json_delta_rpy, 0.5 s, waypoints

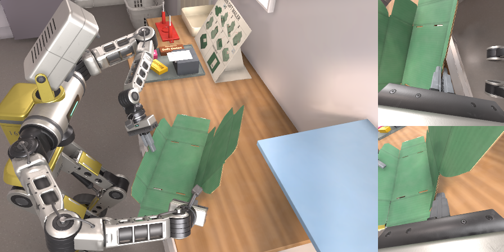R 546 -221 856, 16 75 -64, 98 -20 0, 0. L 368 9 848, 42 -42 -81, -85 13 -51, 3. Base. Camera 567 -842 1817, -5 71 -70, 100 9 2

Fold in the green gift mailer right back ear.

{"right": {"position": {"x": -28.2, "y": 44.1, "z": 23.7}, "rotation": {"roll": 0.0, "pitch": 0.1, "yaw": -12.2}}, "left": {"position": {"x": 8.3, "y": -1.6, "z": 2.7}, "rotation": {"roll": 1.7, "pitch": 8.9, "yaw": 0.5}, "grip": 0.00}}
